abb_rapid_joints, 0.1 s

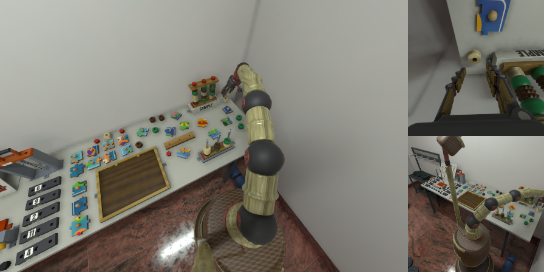R joints 14 49 25 34 17 52 -40, 924 -153 95, 38 14 -91, -32 95 1, 54. Torso joints 86. Base. Head -9 56. Camera 53 177 825, 55 -9 -83, -16 -99 0
MoveAbsJ [13.7,49.4,24.7,34.0,16.7,52.2,-40.2], vmax, fine, tool0;
g_MoveTo 53.9;
Set_torso [86.0];
Set_base [0.0,0.0,0.0];
Set_head [-9.1,56.0];

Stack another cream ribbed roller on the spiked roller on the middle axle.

MoveAbsJ [13.8,50.9,23.9,32.8,16.6,52.2,-40.0], vmax, fine, tool0;
Set_base [0.0,0.1,0.0];
